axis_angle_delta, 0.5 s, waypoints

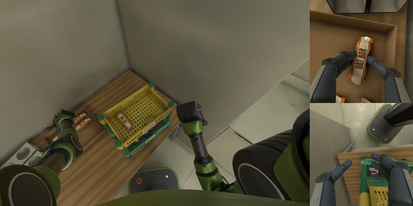R 364 -226 268, 0 0 -100, -64 77 0, 44, tips 0 -31 146, 12 30 146, -12 30 147. L 489 587 27, -35 36 -87, 72 70 0, 27, tips 0 21 147, 12 -20 147, -12 -26 147. Base. Camera 98 -10 971, 50 -7 -86, -14 -99 0

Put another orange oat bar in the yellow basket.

right position: 0.1 0.1 0.0; gripper: 4.4; thumb: 0.0 -0.1 0.0; index: 0.0 0.0 0.0; middle: 0.0 0.0 0.0
left position: 0.0 0.2 2.5; rotation: 0.96 -0.26 -0.10 0.3; gripper: 0.9; thumb: 0.0 -0.6 -0.2; index: 0.0 0.5 -0.2; middle: 0.0 0.3 -0.1
base: 0.0 0.0 0.0
